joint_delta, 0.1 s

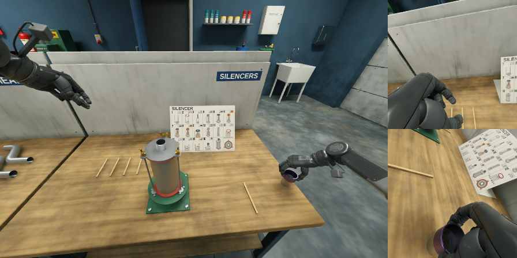R joints 59 66 -63 54 120 -68 -80, 485 -520 65, 1 0 -100, 60 80 1, 47, tips 15 12 125, 24 73 125, 7 74 125, -10 40 58, -21 41 52. L joints 101 57 -61 89 78 -86 59, 555 309 448, 14 -40 -90, -94 -34 0, 11, tips 15 -28 124, 15 -65 125, 6 -44 74, -10 -41 66, -21 -40 59. Torso joints 280. Base. Head -5 31. Camera 107 -9 629, 82 -7 -56, -9 -100 0

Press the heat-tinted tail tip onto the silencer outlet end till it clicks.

R515515504525490489525485t504546485i497477493m499476491r500501498l500500500 L500501500501500500500501t499500500i500500500m500500500r500500500l500500500 B500500500 E500500
